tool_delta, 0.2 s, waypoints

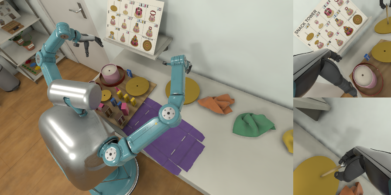R 141 806 702, -1 100 0, 62 0 79, 28, tips 15 25 124, 21 68 126, 3 69 125. L -420 679 852, 0 100 0, -68 0 -73, 96, tips 15 12 123, 21 -106 124, 4 -106 125. Base. Camera 990, -10 83 56, 99 12 0

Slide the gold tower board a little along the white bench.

R500500499500500501486t500507500i500491499m501491500 L500500500
